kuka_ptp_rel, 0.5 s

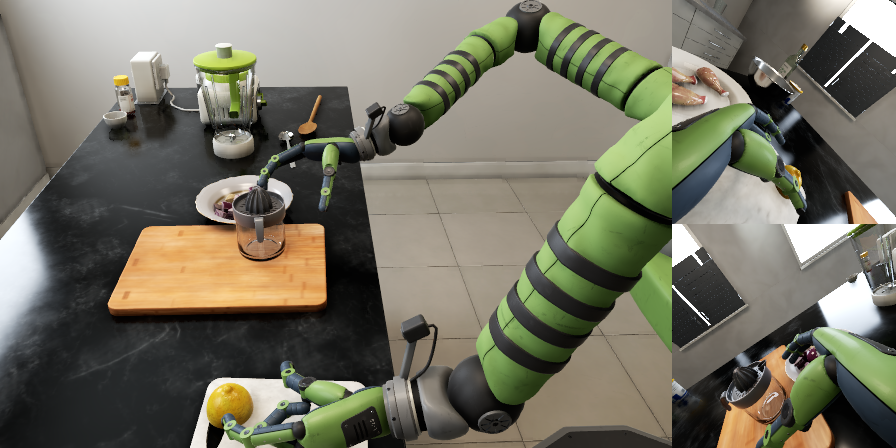R joints 58 57 62 110 10 -26 -10, 760 -241 95, 51 73 -45, 83 -55 5, 115, tips 15 -24 142, 23 106 144, 6 106 144. L joints -15 48 -25 113 -2 -55 78, 784 191 72, 74 -60 -31, -63 -78 0, 54, tips 15 7 143, 15 -89 144, 6 -34 81. Torso joints 482. Camera 717 642 585, -3 -85 -53, -100 4 0

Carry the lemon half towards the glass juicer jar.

R: PTP_REL {A1 -3.75, A2 2.86, A3 -1.74, A4 -2.39, A5 -0.37, A6 -1.84, A7 -0.50}
R: GRIP(115.5)
L: PTP_REL {A1 -0.65, A2 3.53, A3 -0.20, A4 -3.50, A5 1.52, A6 0.51, A7 0.63}
